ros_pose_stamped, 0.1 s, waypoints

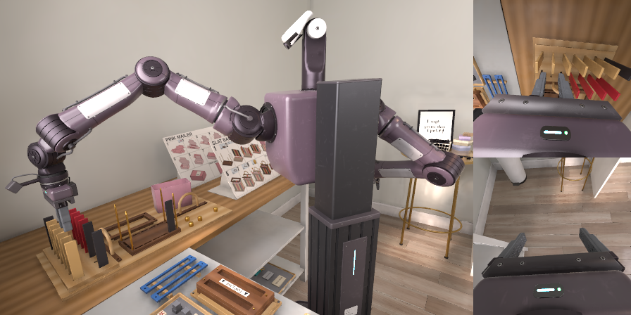R 322 -477 -5, 40 -55 -73, -81 -59 0, 110. L 94 761 175, 0 0 -100, 88 47 0, 24. Base. Camera -721 499 542, 92 -28 -27, -31 -95 -6
right_pose: {position: {x: 0.3222, y: -0.4765, z: -0.0048}, orientation: {x: 0.829, y: -0.421, z: 0.328, w: 0.167}}
right_gripper: {position: 0.1100}
left_pose: {position: {x: 0.0938, y: 0.7606, z: 0.1752}, orientation: {x: -0.512, y: -0.859, z: 0.002, w: 0.000}}
left_gripper: {position: 0.0239}
base: {forward: 0.0000, left: 0.0000, turn_left: 0.000}

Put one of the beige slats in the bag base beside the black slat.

right_pose: {position: {x: 0.3222, y: -0.4776, z: -0.0057}, orientation: {x: 0.829, y: -0.420, z: 0.329, w: 0.165}}
left_pose: {position: {x: 0.0917, y: 0.7681, z: 0.1667}, orientation: {x: -0.515, y: -0.857, z: -0.002, w: 0.002}}
base: {forward: 0.0001, left: 0.0000, turn_left: 0.000}
